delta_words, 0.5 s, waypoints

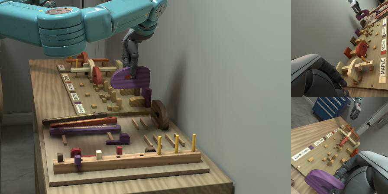R -29 270 1184, 1 100 0, -28 0 96, 13, tips 15 32 124, 23 59 125, 6 60 125. L -326 280 1769, 23 96 -12, -85 26 46, 5, tips 15 -37 124, 21 -56 125, 4 -57 125. Base. Camera 424, 1 28 96, 100 -4 0

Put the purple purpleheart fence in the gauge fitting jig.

R left 31 down 1 away 47 ccw 42 close 12t501514496i499492497m499495497 L right 0 open 1t500500500i500500500m500500499
